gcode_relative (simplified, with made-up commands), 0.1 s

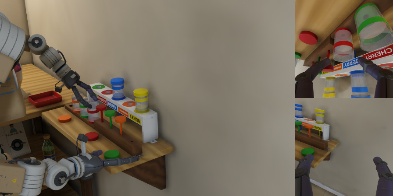R 329 -196 113, 94 26 -21, 29 -94 16, 126, tips 0 -74 146, 0 74 147. L 491 266 104, 45 -46 -76, 71 71 0, 59, tips 0 38 146, 0 -37 147. Base. Camera -221 -1208 741, 52 78 -36, 82 -57 -4

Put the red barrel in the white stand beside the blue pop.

T2 G91 G1 X-0.1 Y0.2 Z-3.5 A0.0 B0.0 C0.0 S58.9
